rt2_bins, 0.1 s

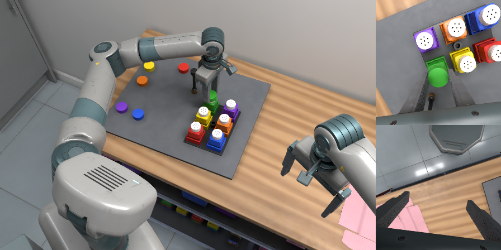R 509 -115 1098, 0 0 -100, 0 100 0, 128. L 611 388 906, 0 0 -100, -95 -31 0, 42. Base. Camera 68 -253 1958, 31 46 -83, 81 -59 -2

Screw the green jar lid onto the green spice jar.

0 128 128 128 128 128 128 0 128 128 127 128 128 108 179 128 128 128
